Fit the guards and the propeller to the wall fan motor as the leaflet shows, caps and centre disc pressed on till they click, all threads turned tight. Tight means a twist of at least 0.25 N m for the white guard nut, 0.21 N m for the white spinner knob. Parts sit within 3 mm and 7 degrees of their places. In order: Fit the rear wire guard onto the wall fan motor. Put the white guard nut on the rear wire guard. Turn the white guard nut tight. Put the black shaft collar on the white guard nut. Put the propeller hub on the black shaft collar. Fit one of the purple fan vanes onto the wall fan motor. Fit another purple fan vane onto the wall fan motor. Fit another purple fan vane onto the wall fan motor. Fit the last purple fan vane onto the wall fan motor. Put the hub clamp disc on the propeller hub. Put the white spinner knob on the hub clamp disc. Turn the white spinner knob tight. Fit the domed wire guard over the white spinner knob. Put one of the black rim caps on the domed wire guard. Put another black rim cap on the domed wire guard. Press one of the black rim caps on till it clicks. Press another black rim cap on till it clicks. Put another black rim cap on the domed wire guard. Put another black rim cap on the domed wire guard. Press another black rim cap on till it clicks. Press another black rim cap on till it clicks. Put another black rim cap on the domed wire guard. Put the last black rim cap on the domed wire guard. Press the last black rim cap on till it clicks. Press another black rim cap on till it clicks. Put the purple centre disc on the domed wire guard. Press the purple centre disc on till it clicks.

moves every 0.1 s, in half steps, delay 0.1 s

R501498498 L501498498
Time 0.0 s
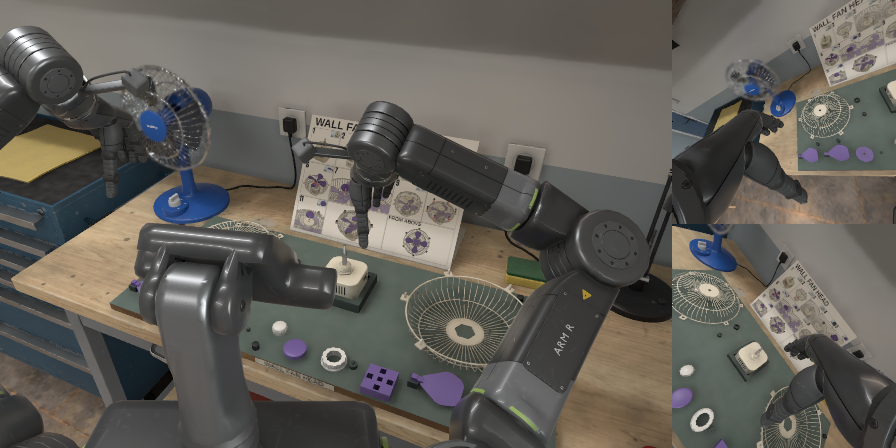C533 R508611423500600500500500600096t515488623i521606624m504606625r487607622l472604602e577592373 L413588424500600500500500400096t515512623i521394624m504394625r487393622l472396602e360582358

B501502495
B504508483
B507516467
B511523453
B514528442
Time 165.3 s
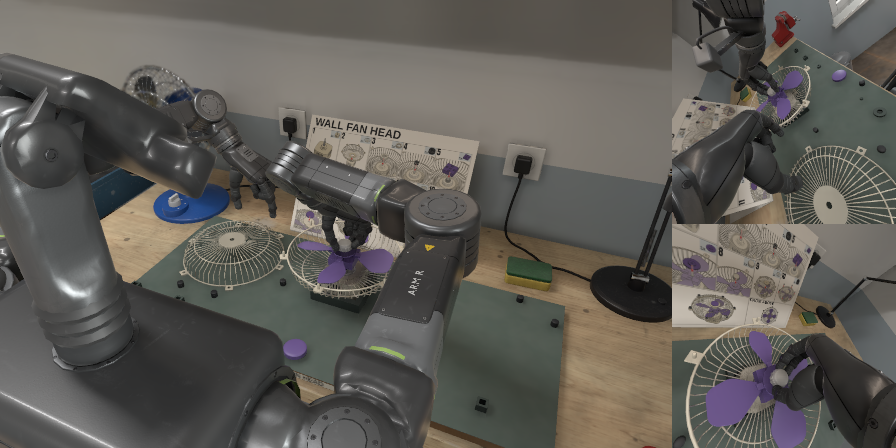C533 R501641450500600501595500530021t514526624i523563626m506562625r490542556l478542551e531589381 L453635472500600499409501541048t515496625i514411626m506456574r490460566l478461559e380589430

R499494497501544498500t501501500i500499500m500499500
R501496498500492500500t501499500i500501500m500501500r501500500
R501496498500440500500t501498500i500502500e551484482
R501496498500408500500t501498500i500502500m500502500
R499496497498398499500t500497500i500503500m500502500
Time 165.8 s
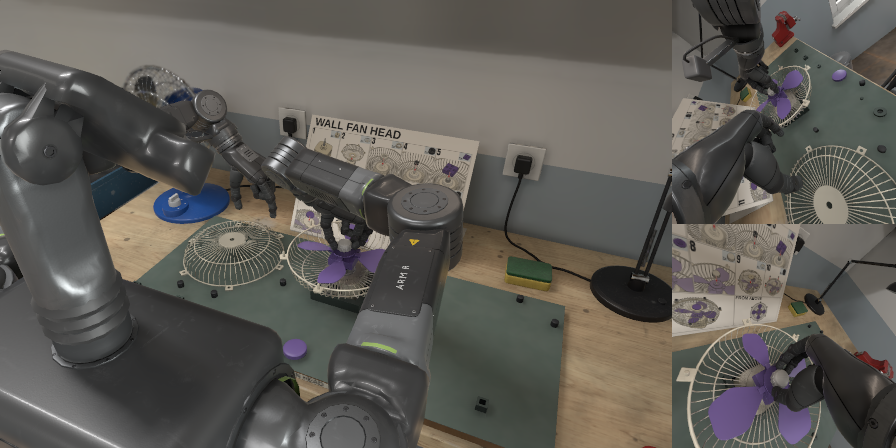C533 R501641450500600501595500531026t514524624i524565626m505565625r491542556l478542551e527588383 L453635473500600499409501541048t515496625i514411626m506456574r490460566l478461559e380589430

R499498497498398499500t501496500i500506500m500506500r500498502l500500502e581488457
R499498497500398500500t501497500r499498506l500499503
R502498496499398502500t501500500m501504500l501498506
R502498496499396502500t501502500l500499504
R501498498499402502500r500500502e550516460 Le503500504
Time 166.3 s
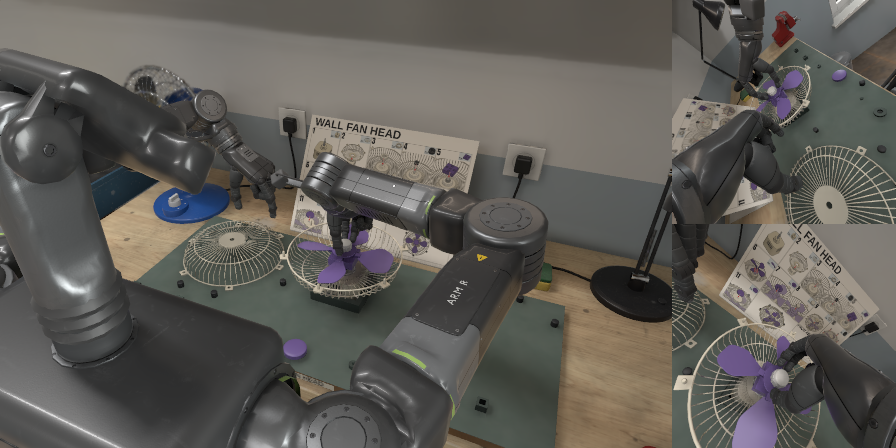C533 R500641450501600500529500596035t515521624i524571626m506571625r490540562l479540555e548587371 L453635473500600499409501541048t515496625i514411626m506456574r490460566l478461559e380589430

R501498498500410500500r500500502l500500502e534504470
R501498498499416502500
R501496498499418502500r500500502
R501498498499422502500r500500502l500500502
R503498499501420503500i500498500m500499500r500500502l501499502
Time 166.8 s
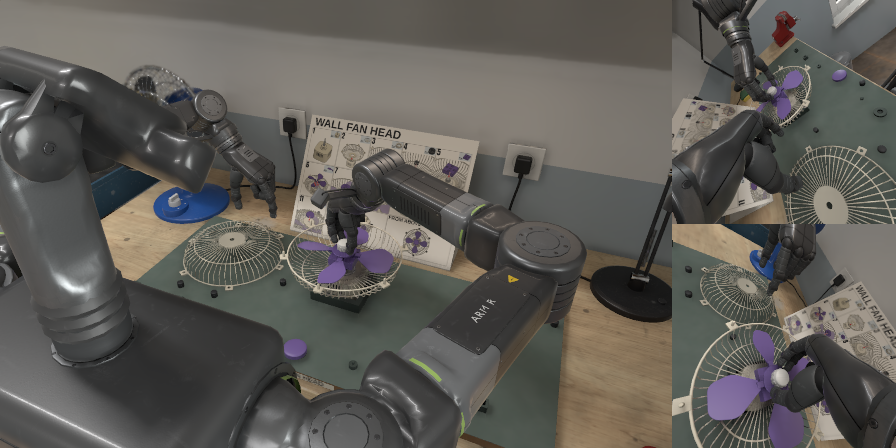C533 R500641450501600500449501586033t515523624i524571626m506571625r490540564l478540558e557591365 L453635473500600499409501541048t515496625i514411626m506456574r490460566l478461559e380589430

R501498498499416502500t500505499i500496499m500497499r500500501l501499501e469550527
R499498497500412500500t500500501i500498500m500499500l501499501
R499500497500404500500t500505499i500497499m500497499l500500499
R499498497500406500500t500508498i499495499m500496499r500500497l500500497
R498498495500440500500t501513497i499493498m500493498l501500497
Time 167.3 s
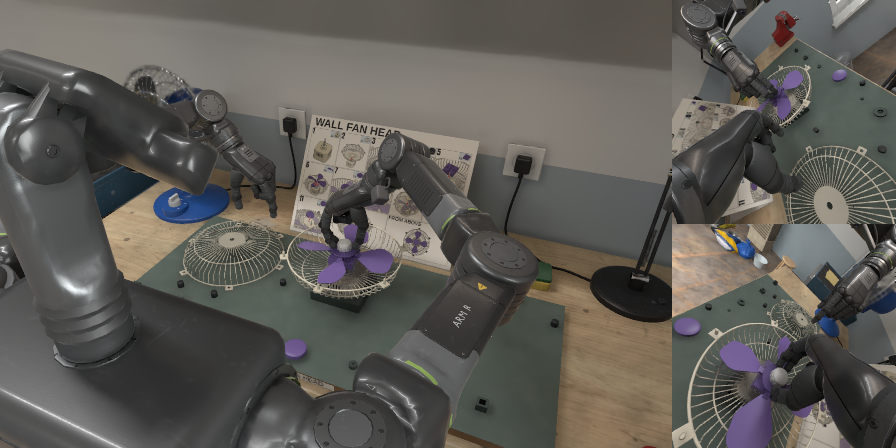C533 R500641450500600500402500521028t515525624i524568625m506568625r490540566l479539559e547601373 L453635473500600499409501541048t515496625i514411626m506456574r490460566l478461559e380589430

Rt501512497i499494499r500500497l501501497
Rt500513497r500500497l501501497
R499496497501508498500t500513497i500495499
R499496497501542498500m499496499r500500497l500500498
R501498498501580498500r500501497l500500498e572504453
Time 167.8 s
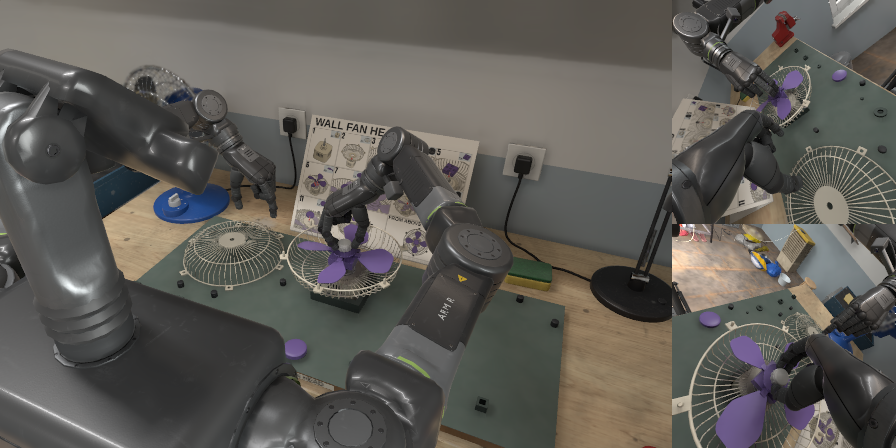C533 R500641450500600500400500509023t516527624i523564625m507565624r490540561l479540554e540600377 L453635473500600499409501541048t515496625i514411626m506456574r490460566l478461559e380589430

R501498498503594499500l500500498
R501496498502592501500t501511497r500501497l500501498e558476454
R500496500502590501500t501510498i499496499
R500498500502584501500t502512497r500501498
R500498500502582501500t502513497i499495499m500495499l500501499e509478491
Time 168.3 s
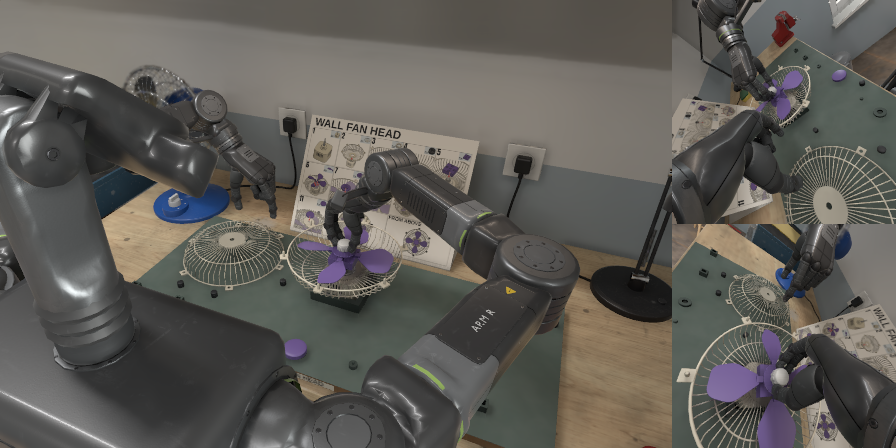C533 R500641450501600500440501580023t515527624i524564625m506565624r490541557l478541552e556597366 L453635472500600499409501541048t515496625i514411626m506456574r490460566l478461559e380589430

R500496500502584501500t502514497r500502499
R500496500502588501500i499494499
R502498501500592500500m500495498
R503498499500600500500
R503498499500604500500e437488547
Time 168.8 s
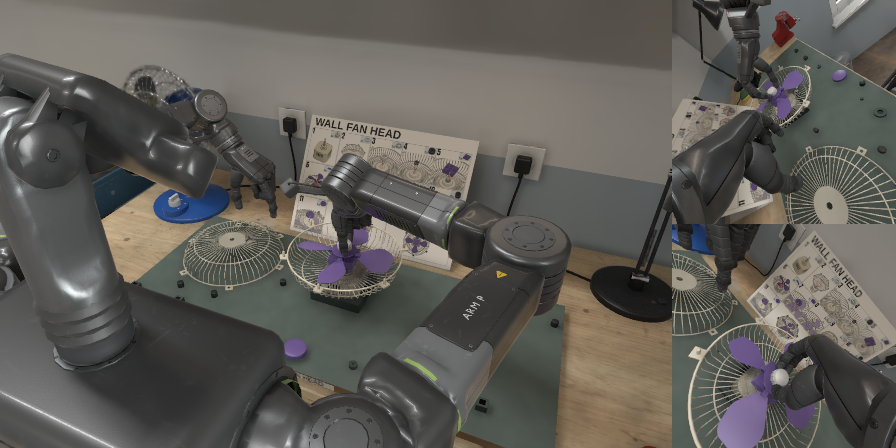C533 R500641450500600500518500598022t515527624i524563625m506564625r490543556l478542551e553591368 L453635472500600499409501541048t515496625i514411626m506456574r490460566l478461559e380589430

R503498499500606500500
R503496499499604497500t503515496
R504496497499604497500e407504550
R502496496500604500500e406500543
R502496496500602500500t504513497i499497499e406502534
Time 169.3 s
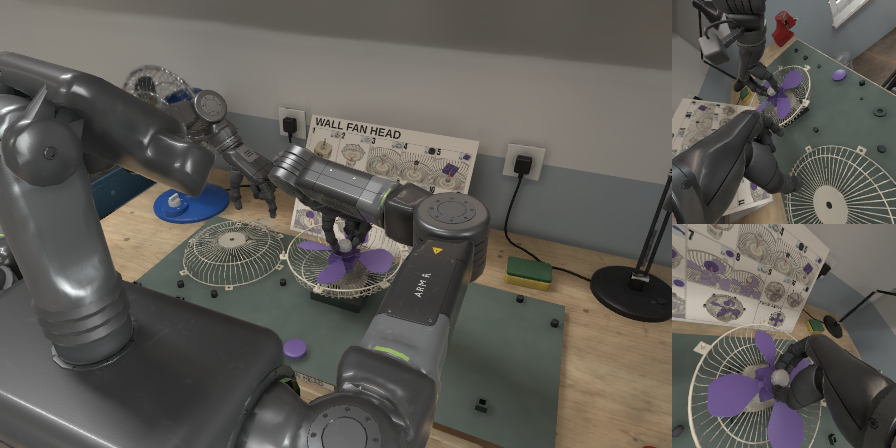C533 R500641450500600501591500541022t514527624i524563625m506564625r490543556l478542551e534590380 L453635473500600499409501541048t515496625i514411626m506456574r490460566l478461559e380589430

R503496495498570499500t502505499i500499499m500498499
R503496495498524499500t500499500i500501500m500499500
R503496495498470499500t500498500i500501500m500501500
R503496495497426501500t500498500i500502500m500501500
R503498495497404501500t500498500i500503500m500502500e579484469
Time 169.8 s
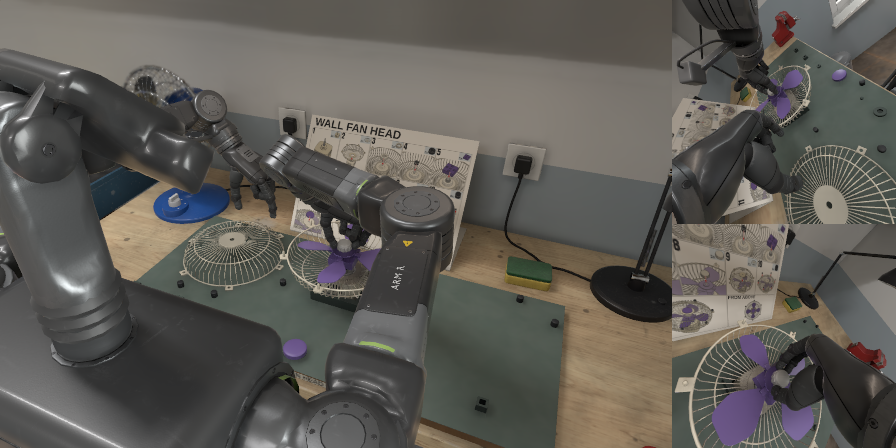C533 R500641450501600501598499520025t515525624i524564625m506566625r490543556l478542551e524590384 L453635473500600499409501541048t515496625i514411626m506456574r490460566l478461559e380589430

R502500496498398499500t499496500i500504500m500504500
R500500496498396499500m500503500e582492455
R499498497499398502500
R500498496499398502500t500501500i500502500m500501500r500498503l500499501
R500500496499396502500i500502500r500498506l501498505e563514453
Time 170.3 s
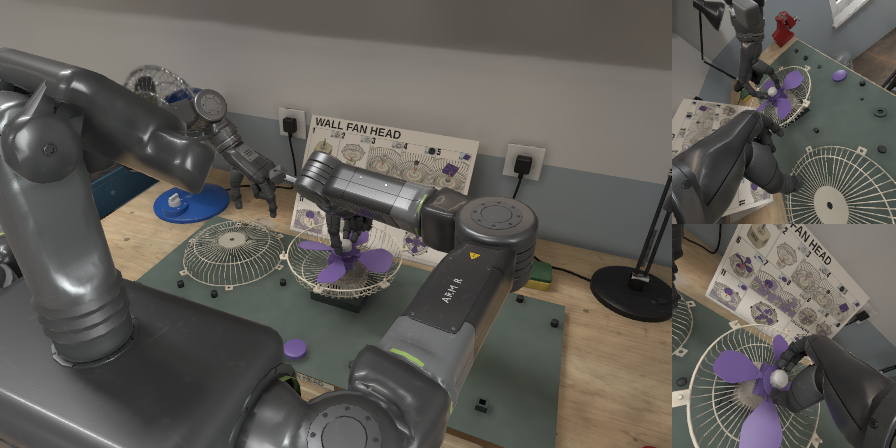C533 R500641450501600500540500592033t514521624i524568625m506569625r490543556l478542551e546587373 L453635472500600499409501541048t515496625i514411626m506456574r490460566l478461559e380589430

R501498498499402502500t501502500i500502500r500499504l500499504
R501500498499412502500r500499503l500499503e531512473
R502500496499418502500m501501500r500500502l501498503
R501498498499420502500l501498503
R501498498499420502500t500502500m500499500r500500505l501500504
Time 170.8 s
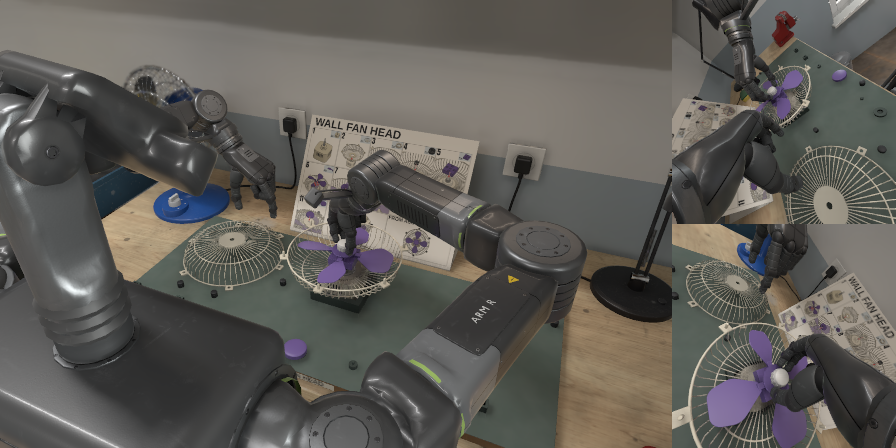C533 R500641450501600500457501590033t515523624i524570625m506570625r490541562l479539556e557591365 L453635472500600499409501541048t515496625i514411626m506456574r490460566l478461559e380589430

R499498497499418502500t500503499m500499500r500500504
R501498498500414500500t500501500i500501500m500500501l500501502e460548532
R499500497500408500500t500502500i500500501m500499500
R499500497499402502500t501507499i500497500m500497499r500500498l500500499
R497498496499418502500t501511498i500495499m500495498r500500497l500500497
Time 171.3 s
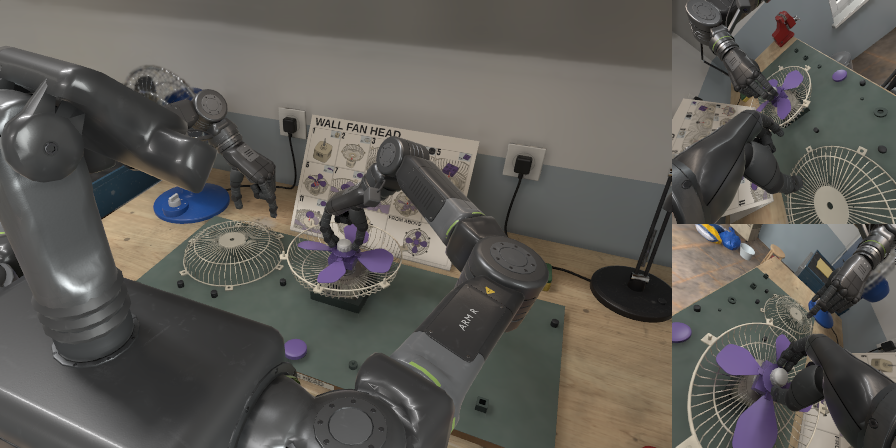C533 R501641450501600500405501531030t515525624i524571626m506570625r490541566l479539560e549601371 L453635472500600499409501541048t515496625i514411626m506456574r490460566l478461559e380588430

R498496495500458500500t501514497i499493498m500494498l501500497
Rr499500497l501500497
Rt500513496i499496499m500495499r499500497l501501498
R499496497501500498500l500500498
Ri500495499r500500497l500500498
